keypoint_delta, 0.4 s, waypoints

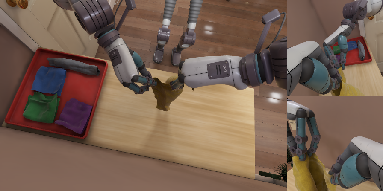R 37 481 192, 65 75 -12, -1 -15 -99, 0, tips 19 50 154, 30 62 155, 4 59 154. L 127 425 182, -14 97 20, 98 11 14, 0, tips 18 -49 154, 31 -58 153, 3 -62 155. Base. Camera 765, 3 96 29, 100 -3 0

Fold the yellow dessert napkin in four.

R484457502469523509468526509t508538482i498475488m502490494 L488507509480498497481494497t508463483i497521490m504513493
